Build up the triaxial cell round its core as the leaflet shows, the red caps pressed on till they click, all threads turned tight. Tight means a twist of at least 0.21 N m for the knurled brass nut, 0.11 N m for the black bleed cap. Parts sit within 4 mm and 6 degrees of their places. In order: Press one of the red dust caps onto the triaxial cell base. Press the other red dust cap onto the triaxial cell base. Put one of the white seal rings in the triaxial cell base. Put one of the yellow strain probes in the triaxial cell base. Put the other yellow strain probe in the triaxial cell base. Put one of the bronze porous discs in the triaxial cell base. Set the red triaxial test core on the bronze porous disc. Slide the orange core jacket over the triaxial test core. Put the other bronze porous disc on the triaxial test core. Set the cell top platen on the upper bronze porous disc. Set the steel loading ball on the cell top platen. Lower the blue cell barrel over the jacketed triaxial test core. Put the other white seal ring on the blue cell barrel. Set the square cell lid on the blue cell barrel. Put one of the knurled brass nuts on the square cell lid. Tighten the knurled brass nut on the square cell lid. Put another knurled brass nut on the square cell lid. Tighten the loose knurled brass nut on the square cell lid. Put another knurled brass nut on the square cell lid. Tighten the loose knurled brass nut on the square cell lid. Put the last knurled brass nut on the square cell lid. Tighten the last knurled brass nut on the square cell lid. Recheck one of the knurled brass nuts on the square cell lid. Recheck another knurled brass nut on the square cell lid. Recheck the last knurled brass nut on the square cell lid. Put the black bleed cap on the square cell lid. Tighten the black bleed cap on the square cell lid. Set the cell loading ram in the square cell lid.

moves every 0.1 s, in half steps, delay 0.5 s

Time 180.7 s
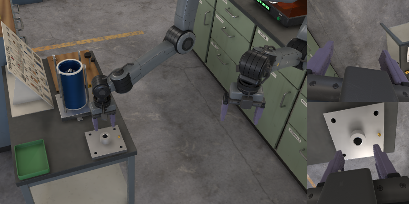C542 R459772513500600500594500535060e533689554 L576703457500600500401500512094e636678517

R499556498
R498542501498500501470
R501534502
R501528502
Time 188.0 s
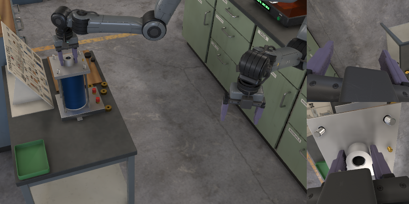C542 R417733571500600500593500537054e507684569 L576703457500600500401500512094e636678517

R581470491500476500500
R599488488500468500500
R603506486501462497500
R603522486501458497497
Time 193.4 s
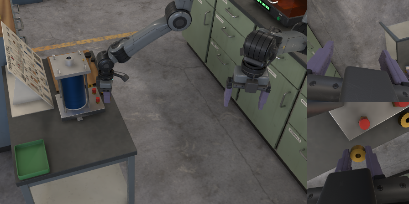C542 R457782566500600500499500600030e531674572 L576687457500600500401500511094e636662517

R499416498500494500500
R499400498500492500500
R498390501500488500500
R494390502500486500500
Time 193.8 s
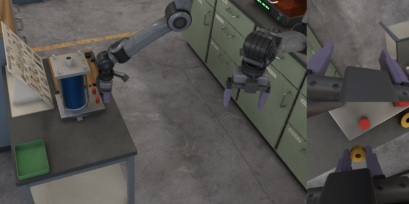C542 R457782566500600500499500600030e531674572 L576687457500600500401500511094e636662517

R484392509501484497500
R473396518501482497500
R452406531500482500500
R439420541500482500500
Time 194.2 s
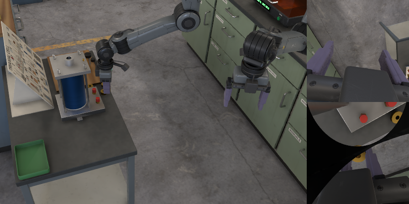C542 R457761566499600500495500600030e543675572 L576687457500600500401500511094e636662517

R426436551500484500500
R420450556500484500500
R422460557502486499500
R429466552502490499500
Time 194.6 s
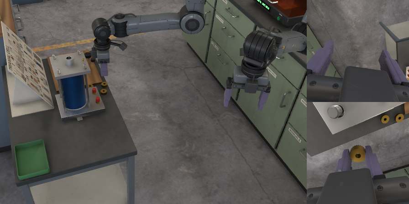C542 R453738569500600500482500598030e541675567 L576687457500600500401500512094e636662517

R443476540500492500500
R462484527
R481492512
R495496504
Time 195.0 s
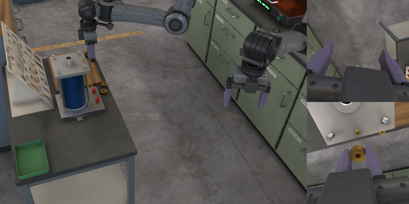C542 R437725580500600500470500595030e523673567 L576687457500600500401500512094e636662517

hold
hold
R502518499
R503534501
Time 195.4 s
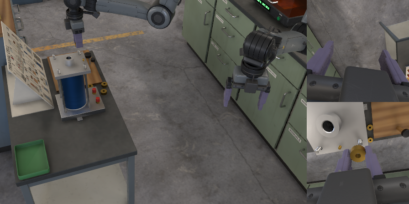C542 R426720588500600500465500594030e513670570 L576687457500600500401500512094e636662517

R503536501
R500526500
R500522500
R500520500
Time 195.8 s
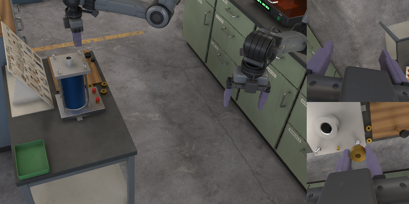C542 R425720588500600500465500594030e513670571 L576687457500600500401500511094e636662517

R500518500
R500516500
R500510500
hold
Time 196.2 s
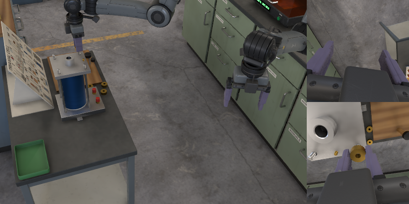C542 R426727588500600500465500594030e514671572 L576687457500600500401500511094e636662517

hold
R500502500500544500500
R500502500498588501500
R500502500500602500500
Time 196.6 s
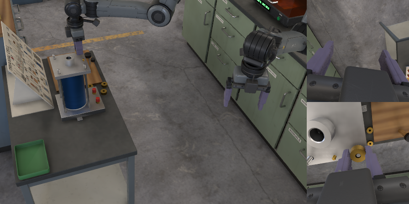C542 R426731588500600500465500594030e514671574 L576687457500600500401500512094e636662517

R499502498500604500500
R499502498500606500500
R500502500500606500500
R500502500500606500500
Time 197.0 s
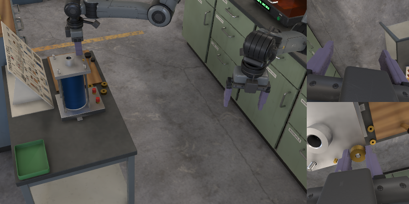C542 R426732588500600500497500600030e515671573 L576687457500600500401500511094e636662517

R500502500500606500500
R500502500501606502500
R500502500500606500500
R500502500500606500500
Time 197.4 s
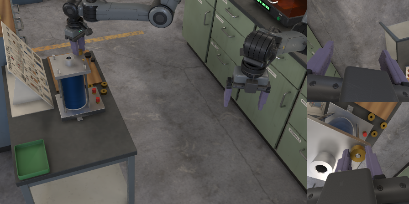C542 R426732588500600500562500579030e515671572 L576687457500600500401500511094e636662517

R500502500500606500500
R500502500498604501500
R500502500501604502500e482492488
R500502500500604500500
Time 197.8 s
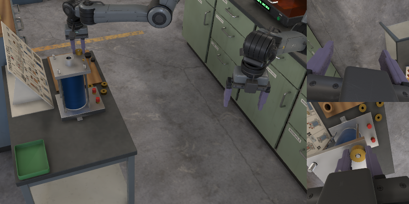C542 R426732588500600500600500499030e512670571 L576687457500600500401500511094e636662517

R500502500500600500511
R500502500500576500500
R500502500500548500500
R500502500500522500500
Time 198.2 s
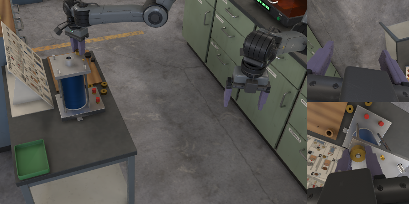C542 R426732588500600500569500428030e508668569 L575687457500600500401500511094e636662517

hold
hold
hold
hold
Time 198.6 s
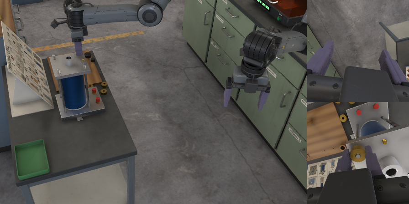C542 R426732588500600500521500402036e503666566 L576687457500600500401500512094e636662517

R500500500500452500500
R500502500500402500500
R503504501500386500500
R502502499498384501500
R500500500499384503500
R500502500501386502500
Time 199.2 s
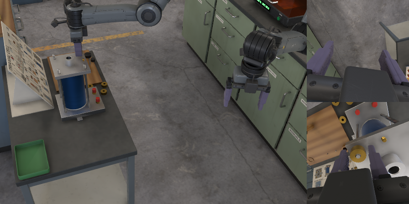C542 R426732588500600500515500401041e502666565 L576687457500600500401500511094e636662517

R500502500500386500500
R500500500500386500500
R500502500500386500500
R500504500500386500500
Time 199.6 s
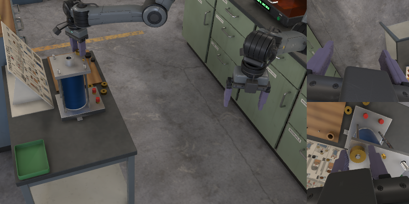C542 R426732588500600500582500443042e509669569 L576687457500600500401500511094e636662517

R498500501498384501500
R500500500498384501500
R500502500500386500500
R500502500500386500500
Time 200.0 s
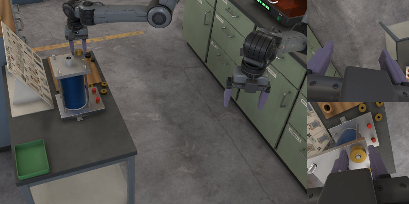C542 R426733588500600501592500538042e514671571 L576687457500600500401500512094e636662517

R500500500500386500500
R500502500500386500500
R500502500500384500500
R498500501500384500500e479490522
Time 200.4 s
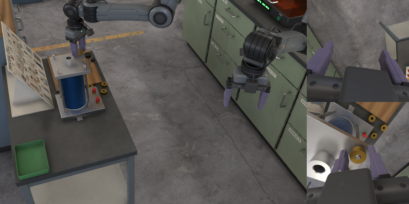C542 R426733588500600500538500592042e515671572 L576687457500600500401500512094e636662517

R500500500500386500500
R500502500500386500500
R500504500499386498500
R500502500499392498485
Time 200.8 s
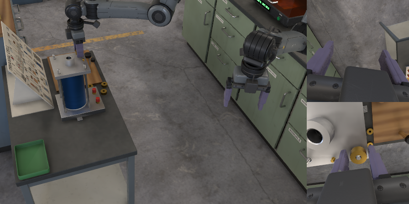C542 R426734588500600500443500582042e513670575 L576687457500600500401500511094e636662517

R500500500500420500500
R500500500500460500500
R500500500498524501500
R499500498498584501500
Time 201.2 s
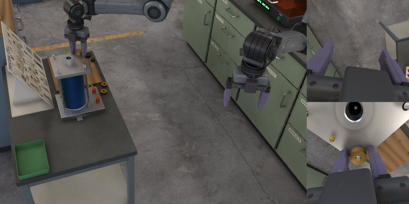C542 R426734588499600500402499519042e510668580 L576687457500600500401500512094e636662517

R501502497500608500500
R501502497500614500500
R499502498500614500494
R499502498500614500500
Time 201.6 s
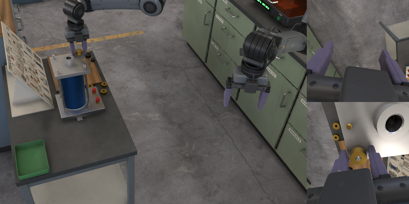C542 R426734589500600500407500463036e506666584 L576687457500600500401500511094e636662517

R499502498500614500500
R499502498498614501500
R499502498498614501500
R499502498500614500500
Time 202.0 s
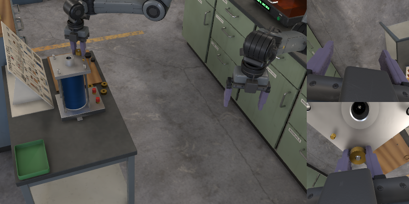C542 R426734589500600500405500531031e510668579 L576687457500600500401500512094e636662517

R497502499500614500500
R497502499498616501500
R497502499500614500500
R498502501500614500500
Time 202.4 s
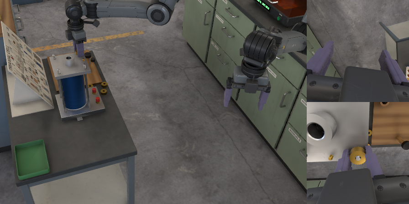C542 R426734588500600500471500596031e514670574 L576687457500600500401500511094e636662517

R498502501501614502500
R498502501501614502500
R498502501501614502500
R500502500500614500500
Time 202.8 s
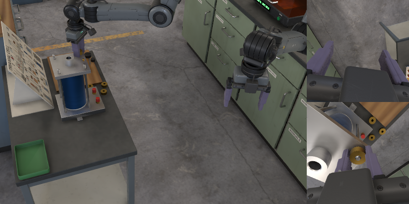C542 R426734588500600500545500589031e515671572 L576687457500600500401500511094e636662517

R501502502500616500500
R501502502500614500500
R501502502500614500500e478492483
R501502502500608500511
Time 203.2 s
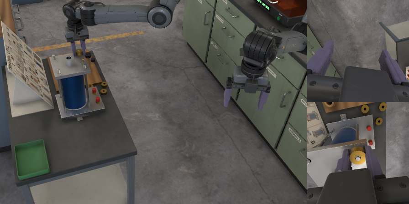C542 R426734588500600500599500514031e512670570 L576687457500600500401500511094e636662517

R503502501500580500500
R502502499500548500500
R502502499500522500500
hold
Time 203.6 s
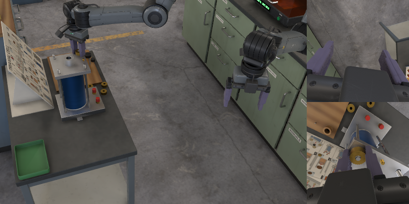C542 R426734588500600500575500434031e507668567 L575687457500600500401500511094e636662517

hold
hold
hold
R500498500500452500500
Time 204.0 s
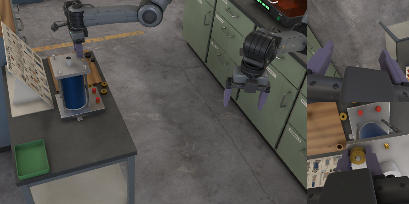C542 R426734588500600500531500405039e503666565 L575687457500600500401500512094e636662517

R500498500501406502500
R503502501500390500500
R500500500500388500500
R498498501498388501500
R501500502500390500500
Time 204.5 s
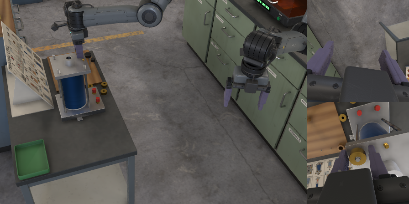C542 R426734588500600500535500406042e503666564 L576687457500600500401500511094e636662517

R500502500500390500500
R500500500498388501500
R500500500498388501500
R500500500500390500500
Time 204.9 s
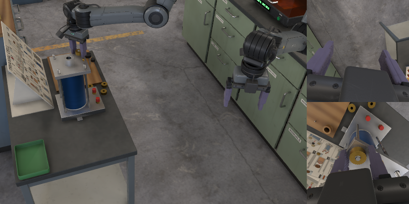C542 R426734588500600500593500464042e509669568 L576687457500600500401500511094e636662517

R500500500500390500500
R500500500500388500500
R500500500500390500500
R500500500500390500500
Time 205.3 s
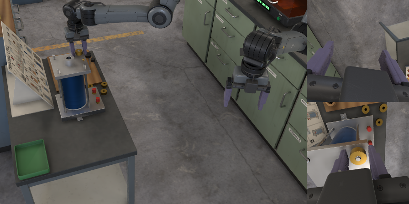C542 R426734588500600500588500548042e513671571 L576687457500600500401500512094e636662517

R500500500500388500500
R500500500500388500500
R500498500500390500500
R497498499499390498500
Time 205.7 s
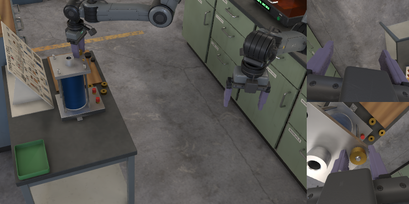C542 R426734588500600500511500599042e515671573 L576687457500600500401500511094e636662517

R500500500499390498500e475488524
R500500500498388501500
R500500500500388500500
R500500500500394500485
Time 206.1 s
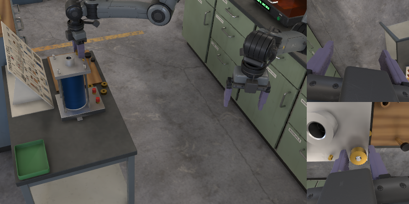C542 R426734588499600501432499573042e513670576 L576687457500600500401500511094e636662517

R500498500499422498500
R500500500499462498500
R500500500498526501500
R500502500498584501500
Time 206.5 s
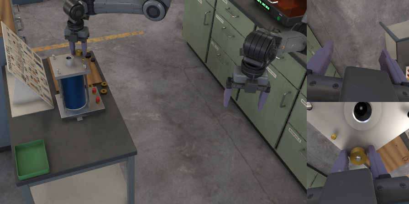C542 R426734588500600500400500506042e509668580 L576687457500600500401500512094e636662517

R500502500500610500500
R499502498500614500495
R499502498500614500500
R499502498498614501500
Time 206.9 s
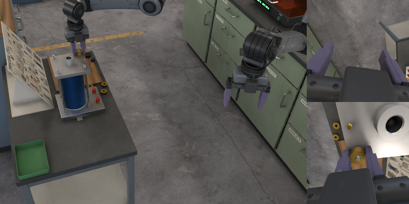C542 R426734588500600500407500462031e505665586 L575687457500600500401500511094e636662517

R499502498498616501500
R499502498500614500500
R499502498500614500500
R499502498498616501500
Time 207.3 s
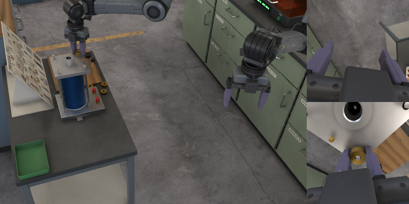C542 R426734588500600501409500541031e510668579 L576687457500600500401500512094e636662517

R500502500499614503500
R500502500500614500500
R500502500500614500500
R500502500500614500500
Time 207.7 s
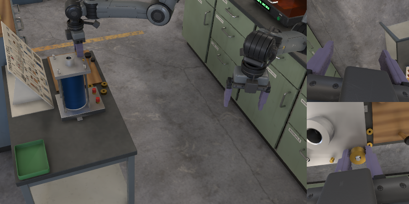C542 R426734588500600500482500598031e514670574 L576687457500600500401500511094e636662517

R500502500500614500500
R500502500500614500500
R500502500500614500500
R500502500500612500500
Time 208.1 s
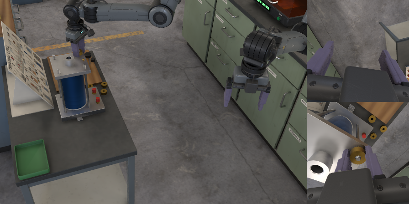C542 R426734588500600500563500578031e515671572 L576687457500600500401500511094e636662517

R500502500500612500500
R500502500500614500500
R500502500500614500500
R500502500500608500511e475490482
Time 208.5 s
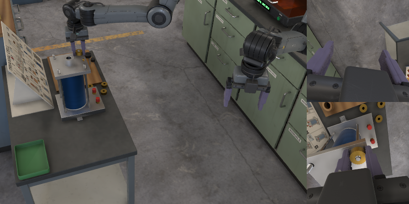C542 R426734588500600500600500503031e512670570 L576687457500600500401500512094e636662517

R500502500501580502500
R500502500501550502500
R502502499500524500500
hold
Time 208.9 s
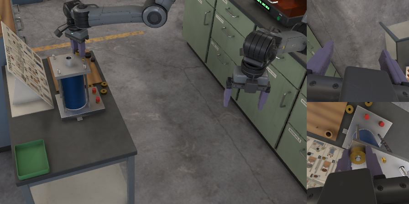C542 R426734588500600500567500426031e506668567 L576687457500600500401500512094e636662517

hold
hold
hold
hold
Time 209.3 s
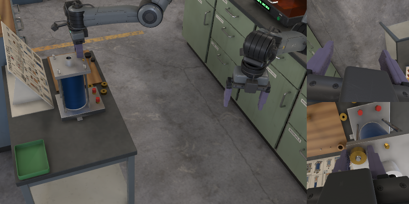C542 R426734588500600500531500405042e504667565 L576687457500600500401500512094e636662517

R498500501500454500500
R498500501500406500500
R503500501500388500500
R502498499500388500500
R500500500498390501500
R498500501498390501500
